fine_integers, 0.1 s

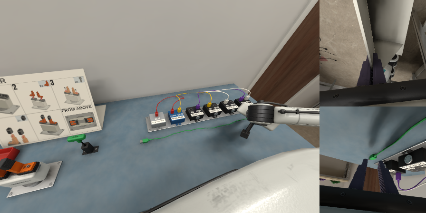R 300 -593 906, 22 -73 -64, 96 29 0, 28. L 18 616 809, -21 -49 -85, 96 5 -27, 3. Base. Head -20 46. Camera 146 -27 1333, 65 -24 -72, -34 -94 0
29967,-59268,90585,14026,18966,-6544,2785,1798,61623,80874,19033,21406,-7866,278,0,0,0,-3511,8003

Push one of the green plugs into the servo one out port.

30048,-59622,90376,14044,18972,-6532,2785,1799,61623,80960,19030,21409,-7880,43,-1,-1,0,-3488,7987
